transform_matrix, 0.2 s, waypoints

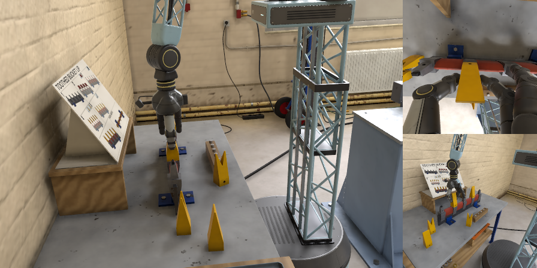R 520 391 197, -1 -1 -100, 8 -100 1, 35, tips 0 -30 175, 30 96 176, 0 28 177, -30 98 176. Camera 425 1503 660, -1 -93 -37, -100 2 -4
matrix: 0.997 0.083 -0.011 0.520 0.083 -0.997 -0.012 0.391 -0.012 0.011 -1.000 0.197; gripper: 0.035; thumb: 0.000 -0.030 0.175; index: 0.030 0.096 0.176; middle: 0.000 0.028 0.177; ring: -0.030 0.098 0.176

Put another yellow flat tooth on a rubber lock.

matrix: 0.997 0.083 -0.011 0.520 0.083 -0.997 -0.011 0.391 -0.012 0.011 -1.000 0.195; gripper: 0.022; thumb: 0.000 -0.027 0.174; index: 0.030 0.095 0.176; middle: 0.000 0.023 0.176; ring: -0.030 0.097 0.176
